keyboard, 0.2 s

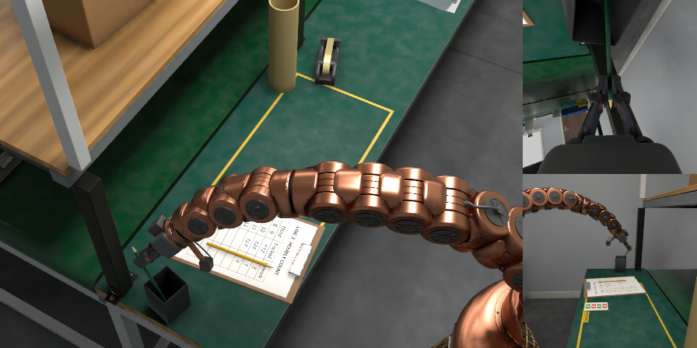R -262 1357 800, -65 76 -2, -28 -26 -92, 6. Camera 1521, 0 80 60, 100 1 0

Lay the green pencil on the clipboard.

> a9 r38 w11 k1 e1 x2
